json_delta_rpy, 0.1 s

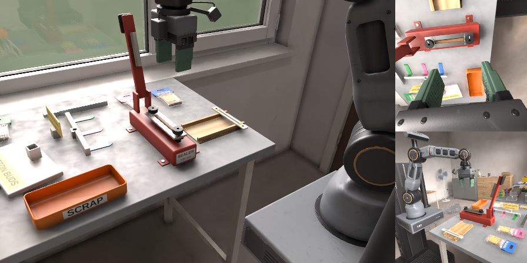R 466 196 246, -1 0 -100, -99 -11 1, 61. Camera -149 563 504, 69 -50 -53, -56 -83 5

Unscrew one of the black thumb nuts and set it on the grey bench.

{"arm": {"position": {"x": -0.1, "y": -0.1, "z": -9.6}}}
